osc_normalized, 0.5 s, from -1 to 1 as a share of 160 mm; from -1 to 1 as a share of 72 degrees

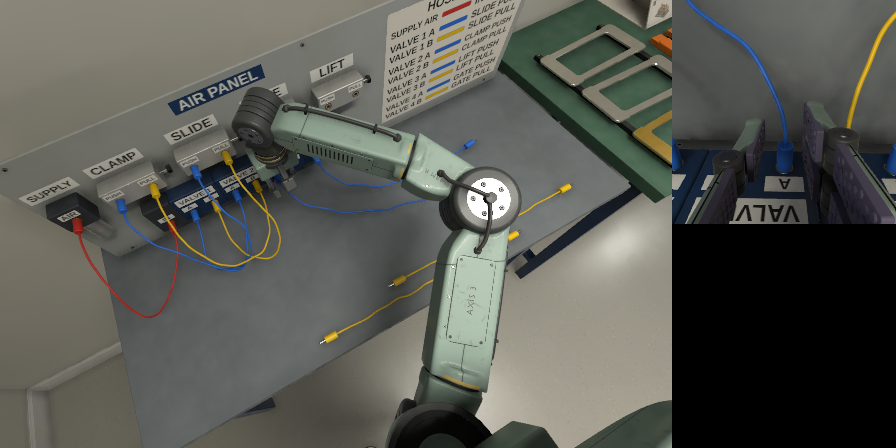R 794 -11 119, 17 0 -99, -1 100 0, 28. Base. Camera 338 38 753, 42 -15 -89, -48 -88 -8

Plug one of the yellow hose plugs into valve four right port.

[-0.685, -0.339, 0.020, -0.014, 0.029, 0.418, 0.54, 0.000, 0.000, 0.000]
